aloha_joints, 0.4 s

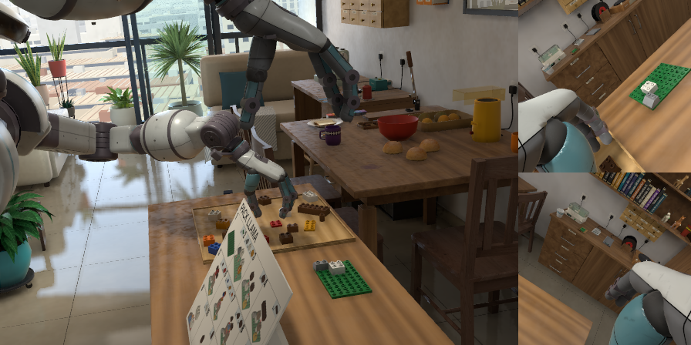R joints 19 123 23 118 103 -59 43, 600 -348 509, 0 0 -100, 100 0 0, 119, tips 21 -14 152, 30 130 154, 6 130 155. L joints 63 62 -45 117 53 -66 30, 680 280 115, 1 0 -100, -95 30 -1, 46, tips 21 -25 153, 33 -91 155, 9 -91 155. Torso joints 485. Base. Camera 391 -1149 684, 17 94 -30, 98 -21 -7
[1.100, 1.078, -0.784, 2.043, 0.920, -1.146, 0.519, 0.39, 0.021, -0.025, 0.153, 0.033, -0.091, 0.155, 0.009, -0.091, 0.155, 0.325, 2.149, 0.397, 2.065, 1.804, -1.036, 0.744, 1.00, 0.021, -0.014, 0.152, 0.030, 0.130, 0.154, 0.006, 0.130, 0.155, 0.485, 0.000, 0.000, 0.000]

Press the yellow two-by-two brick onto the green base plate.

[0.984, 1.327, -0.753, 2.053, 1.165, -0.909, 0.267, 0.39, 0.021, -0.025, 0.153, 0.033, -0.091, 0.155, 0.009, -0.091, 0.155, 0.324, 2.151, 0.397, 2.065, 1.803, -1.036, 0.744, 1.00, 0.021, -0.014, 0.152, 0.030, 0.130, 0.154, 0.006, 0.130, 0.155, 0.485, 0.000, 0.000, 0.000]
